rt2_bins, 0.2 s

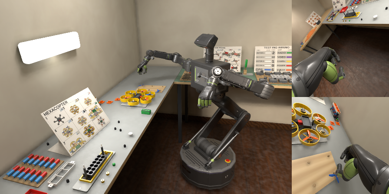R 358 -575 970, -1 0 -100, 100 -4 -1, 8, tips 17 30 107, 18 64 108, 6 43 75, -10 40 66, -21 39 59. L 399 397 1008, 0 0 -100, -94 -35 0, 7, tips 17 -31 106, 18 -63 108, 6 -43 74, -10 -41 66, -21 -39 60. Base. Camera 1157 1283 1590, -37 -84 -39, -90 43 -8

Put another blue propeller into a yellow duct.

0 121 104 122 129 127 98 232 128 128 128 128 128 128 128 128 128 128 128 128 128 128 128 128 128 128 128 128 128 235 128 128 128 128 128 128 128 128 128 128 128 128 128 128 128 128 128 128
